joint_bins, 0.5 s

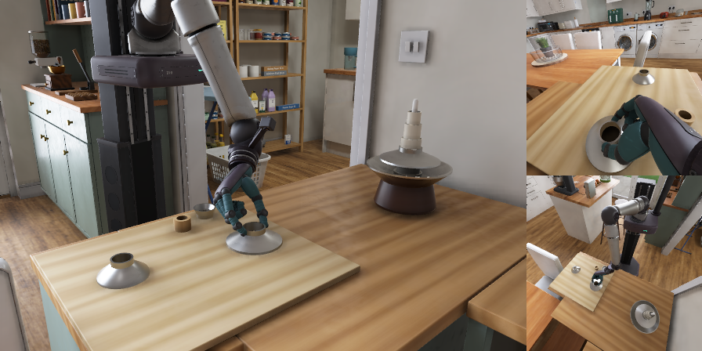R joints 28 80 21 90 47 -59 29, 601 -222 45, 66 -12 -74, -18 -98 0, 24, tips 15 19 124, 16 72 125, 6 44 69, -10 40 61, -21 39 56. Torso joints 863. Camera 1086 -808 393, -59 75 -31, 79 62 0

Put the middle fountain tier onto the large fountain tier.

126 106 137 145 135 127 116 23 128 128 128 128 128 128 128 128 125 128 129 126 127 129 126 128
